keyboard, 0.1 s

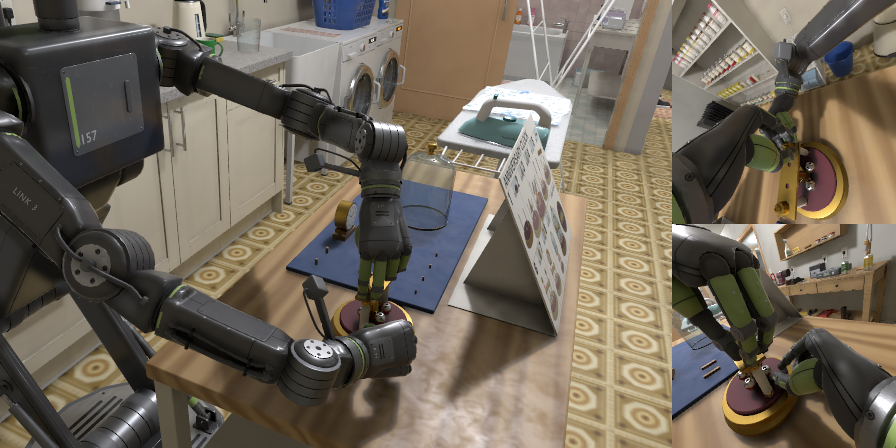R 113 552 682, 9 54 84, 98 -21 3, 0, tips 18 37 124, 16 57 126, 6 44 75, -10 40 66, -21 39 59. L 78 480 694, 1 100 0, -5 0 100, 6, tips 19 -36 124, 24 -58 126, 6 -57 124, -10 -43 56, -22 -42 51. Base. Camera 596, 3 47 88, 100 -6 0

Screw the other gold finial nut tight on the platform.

R> z10 L> x6 thumb 3 13 5 index 2 -7 3 middle 0 -3 2
